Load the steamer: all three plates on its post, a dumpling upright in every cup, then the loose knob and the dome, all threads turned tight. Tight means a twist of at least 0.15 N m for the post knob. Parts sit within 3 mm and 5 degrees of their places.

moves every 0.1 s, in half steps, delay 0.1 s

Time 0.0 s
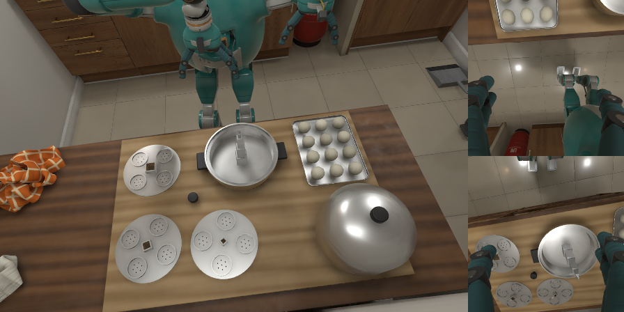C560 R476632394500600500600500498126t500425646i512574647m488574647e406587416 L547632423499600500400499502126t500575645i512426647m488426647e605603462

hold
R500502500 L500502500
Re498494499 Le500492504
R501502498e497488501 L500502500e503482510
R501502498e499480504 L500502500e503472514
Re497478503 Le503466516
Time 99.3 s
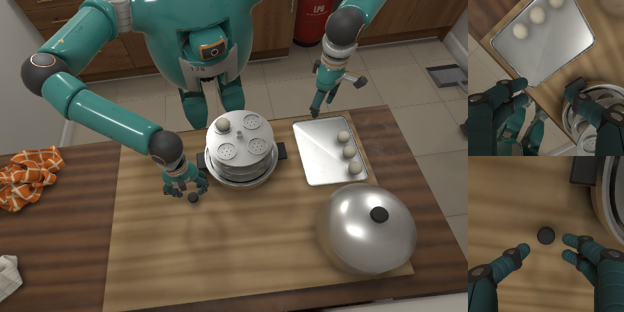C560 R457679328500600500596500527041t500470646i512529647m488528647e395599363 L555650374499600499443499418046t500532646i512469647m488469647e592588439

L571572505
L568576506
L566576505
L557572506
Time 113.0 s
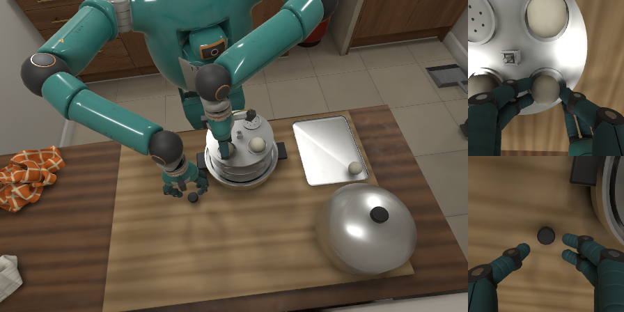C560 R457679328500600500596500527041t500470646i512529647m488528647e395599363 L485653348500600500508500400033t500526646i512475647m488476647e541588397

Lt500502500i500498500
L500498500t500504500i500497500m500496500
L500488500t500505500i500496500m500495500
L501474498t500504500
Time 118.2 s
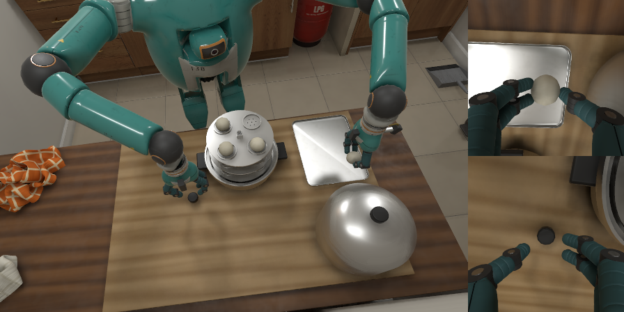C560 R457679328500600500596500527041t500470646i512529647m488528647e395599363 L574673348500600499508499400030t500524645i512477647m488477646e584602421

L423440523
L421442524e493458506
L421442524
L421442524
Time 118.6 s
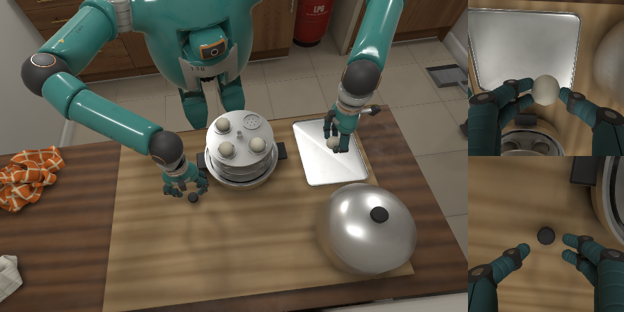C560 R457679328500600500596500527041t500470646i512529647m488528647e395599363 L557660354500600499508499400030t500524645i512477647m488478646e584593423

L419442523
L416448524
L414454526
L412464525
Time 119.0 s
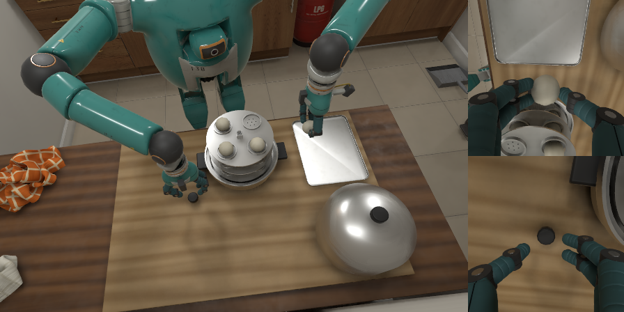C560 R457679328500600500596500527041t500470646i512529647m488528647e395599363 L539648360500600499508499400030t500524645i512477647m488478646e581586423

L409476528
L407486527499500502500e466478477
L405494527e464478476
L411498527
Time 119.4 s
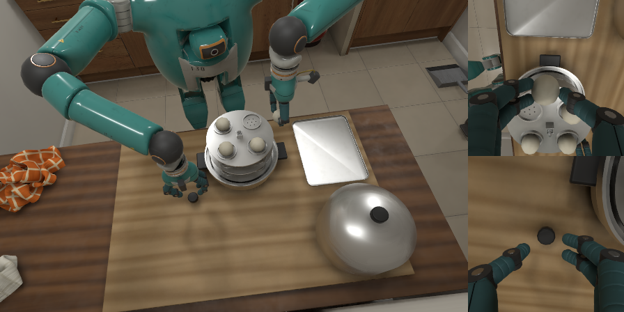C560 R457679328500600500596500527041t500470646i512529647m488528647e395599363 L519644366500600499508499400030t500524645i512477647m488478646e575581418

L423500525
L442498517
L466500511
L486500503
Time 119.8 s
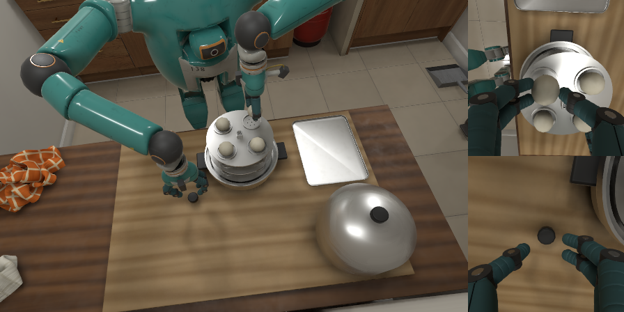C560 R457679328500600500596500527041t500470646i512529647m488528647e395599363 L505644371500600499508499400029t500524645i512477647m488478646e567579413

L496500500
hold
hold
L500510500
L500524500
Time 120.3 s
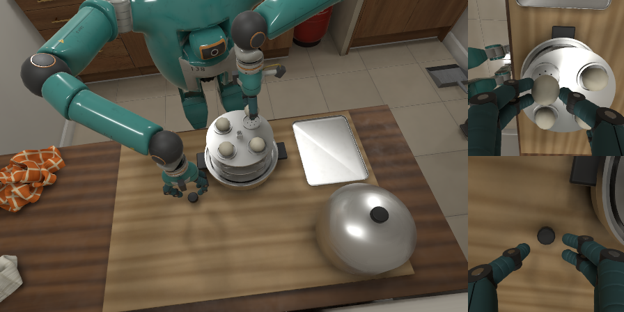C560 R457679328500600500596500527041t500470646i512529647m488528647e395599363 L503644371500600499508499400029t500524645i512477647m488478646e566578412

L500538500
L500542500t500498499i500502499
L500534500t500499500i500501500m500501500
L500520500t500501500i500499500m500499500
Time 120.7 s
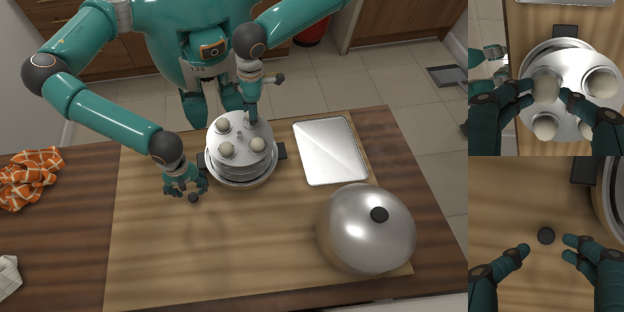C560 R457679328500600500596500527041t500470646i512529647m488528647e395599363 L503652371500600499508499400030t500524645i512477647m488478646e566583411

L500508500t500502500i500498500m500497500
Lt500503500i500497500m500496500
Lm500497500
Li500498500
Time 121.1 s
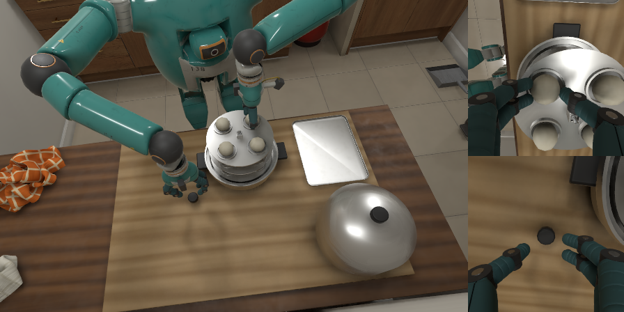C560 R457679328500600500596500527041t500470646i512529647m488528647e395599363 L503653371500600499508499400034t500526645i512475647m488475646e566583410

R500502500 L500498500t500504500i500496500m500496500
R500512500 L500488500t500505500i500495500m500495500
R500526500 L500476500t500504500
R500540500 L504460500
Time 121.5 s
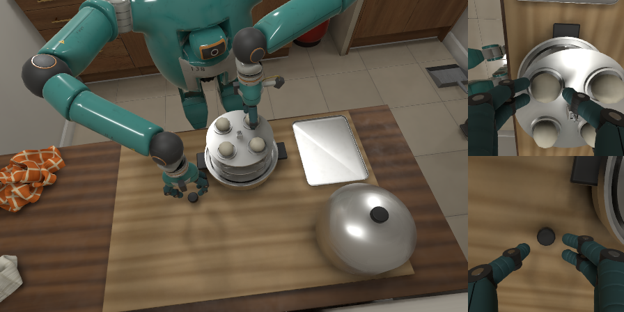C560 R457680328500600500596500527041t500470646i512529647m488528647e395599363 L503652371500600499508499400043t500531646i512470647m488471646e566583411

R500548500 L516450502
R500538500 L543454505
R502524501t500505500i500495500m500496500 L572462507e541484545
R502512501500500500500t500506500i500494500m500495500 L592472511e550490555
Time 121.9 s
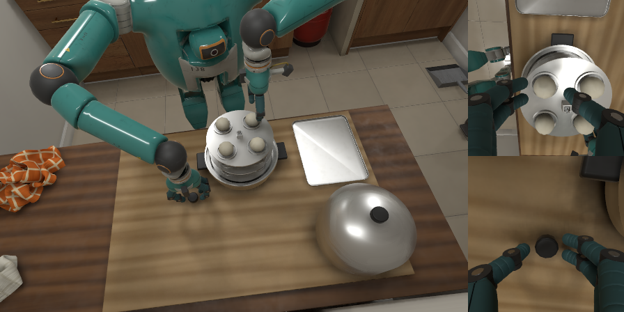C560 R457689328500600500596500526040t500471646i512528647m488528647e396605362 L512641372500600499508499400045t500532646i512469647m488469646e572578418

Rt500506500 L598480511
Rt500506500i500494500m500495500 L601488510
Rt500506500i500494500m500495500 L601492510
Rt500506500i500494500m500495500 L603494510
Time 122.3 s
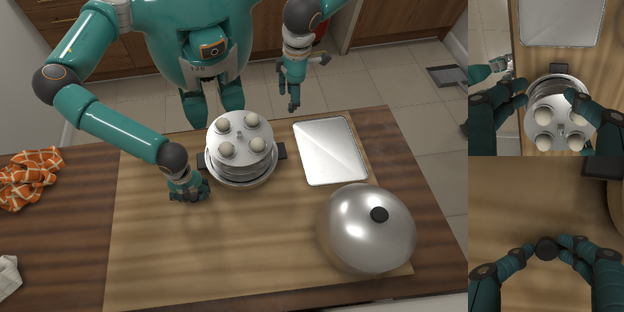C560 R457690328500600500596500527027t500478646i512522647m488523646e396605362 L531638374499600499508499400045t500532646i512469647m488469646e581579427

Rt500501499i500499499m500495500 L603496510
Rt500505498i500496498m500498499 L600498511
Rt500509496i500493497m500495498 L600500511e526506550
Rt500511496i500492498m500494498 L601500510501500498500
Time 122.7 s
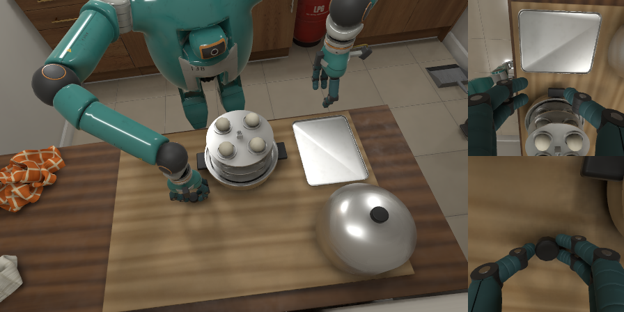C560 R457690328500600500596500526024t500479646i512520646m488521647e396605362 L556637376499600499508499400045t500532646i512469647m488469646e592582442

L601500510
L601500510
Rm500493498 L598500511
Rt500510497 L592500511
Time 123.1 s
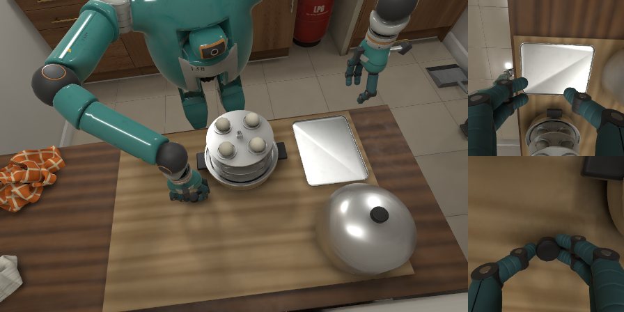C560 R457690328500600500596500526023t500480645i512520647m488521647e396605362 L578637378499600499508499400045t500532646i512469647m488469646e596585451

L582500509
Ri500491498 L560500505
Ri500491497m500492497 L535500502
L515500501
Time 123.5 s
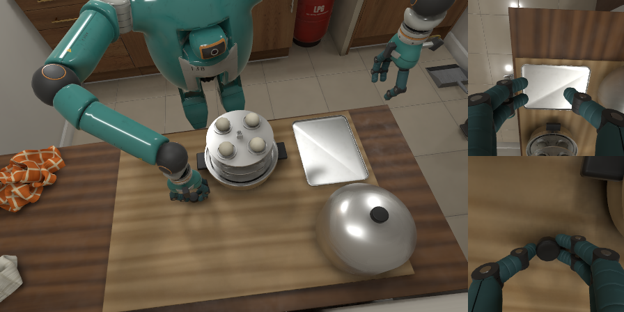C560 R457690328500600500596500526023t500481645i512520647m488521646e396605362 L592637379499600499508499400045t500532646i512469647m488469646e597586454

hold
hold
R500488500
R500474500
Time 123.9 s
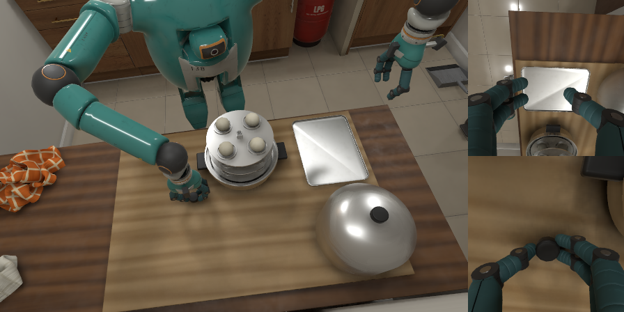C560 R457689328500600500596500527023t500480645i512519647m488520646e396605362 L592637379500600499508499400045t500532646i512469647m488469646e597586454

R500468500500496500500 L500500500
R502466501500490500500
R502452501502476501500
R502436501502464501500e496466505
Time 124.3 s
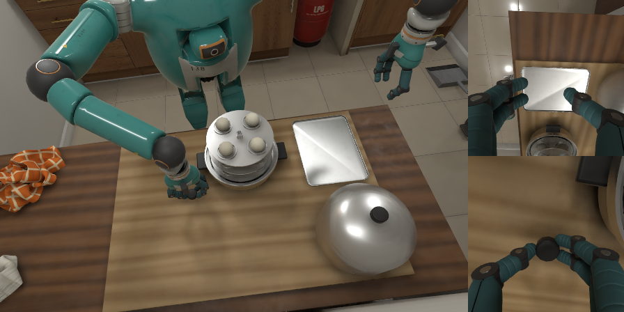C560 R457682328500600500595500532023t500480645i512519647m488520646e395602362 L592637379500600499508499400045t500532646i512469647m488469646e597586454

R503428503500452500500e495462507 Le498494499
R508426507500446500500e497466508
R515430512500444500500e502472507
R521442518500442500500e507476505
